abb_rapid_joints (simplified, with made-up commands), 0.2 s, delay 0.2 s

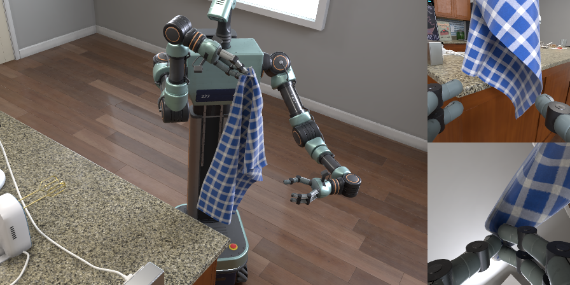R joints 83 -1 92 -123 110 34, 564 -41 1497, 46 80 -38, -70 6 -71, 0, tips 0 -6 146, 12 8 147, -12 6 147. L joints 34 20 53 106 -102 -2, 574 187 1017, 0 -100 0, -100 0 0, 70, tips 0 44 145, 12 -43 147, -12 -43 147. Torso joints 739. Camera 1742 -362 2061, -81 17 -56, 17 98 6
T_ROB_R: MoveAbsJ [82.6,-1.5,92.2,-123.4,109.6,34.4], v10, fine, tool0;
T_ROB_R: g_MoveTo 0.0;
T_ROB_R: Set_thumb [0.0,-6.2,145.6];
T_ROB_R: Set_index [11.5,7.7,147.1];
T_ROB_R: Set_middle [-11.5,6.4,147.3];
T_ROB_L: MoveAbsJ [34.2,19.9,52.6,106.1,-101.8,-1.8], v10, fine, tool0;
T_ROB_L: g_MoveTo 69.8;
T_ROB_L: Set_thumb [0.0,44.3,145.4];
T_ROB_L: Set_index [11.5,-42.6,146.9];
T_ROB_L: Set_middle [-11.5,-42.6,146.9];
Set_torso [739.1];

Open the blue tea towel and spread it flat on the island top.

T_ROB_R: Set_thumb [0.0,4.1,140.9];
T_ROB_R: Set_index [11.5,-0.7,143.7];
T_ROB_R: Set_middle [-11.5,-3.0,143.4];
T_ROB_L: g_MoveTo 70.3;
T_ROB_L: Set_thumb [0.0,44.0,144.9];
T_ROB_L: Set_index [11.5,-42.9,146.9];
T_ROB_L: Set_middle [-11.5,-42.9,146.9];
